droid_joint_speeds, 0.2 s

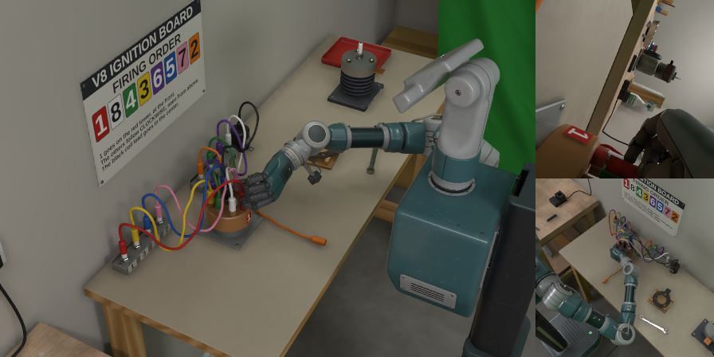R joints 29 56 -38 113 115 -38 -134, 522 -65 111, 80 51 -32, -54 84 0, 6, tips 17 32 106, 18 62 108, 7 44 74, -10 40 66, -21 40 59. Torso joints 674. Base. Camera -128 1003 1209, 36 -68 -64, -88 -48 0

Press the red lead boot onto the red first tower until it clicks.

[0.00, 0.00, 0.00, 0.00, 0.00, 0.00, 0.00, 0.95, 0.000, 0.000, 0.000, 0.004, -0.006, 0.000, 0.000, 0.000, 0.000, 0.000, 0.000, 0.000, 0.000, 0.000, 0.000, 0.000, 0.000, 0.000, 0.00]
